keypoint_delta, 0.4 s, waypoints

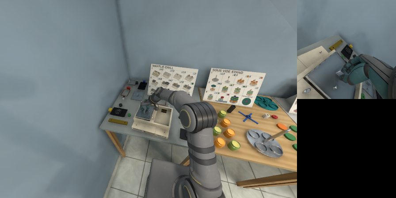R -25 594 466, 1 100 0, -96 1 27, 7, tips 13 31 104, 20 50 105, 5 50 105. Base. Camera 695, 0 71 70, 100 0 0

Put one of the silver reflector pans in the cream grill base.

R500516500493500503507500500t502517494i498491497m500492496 B500500500
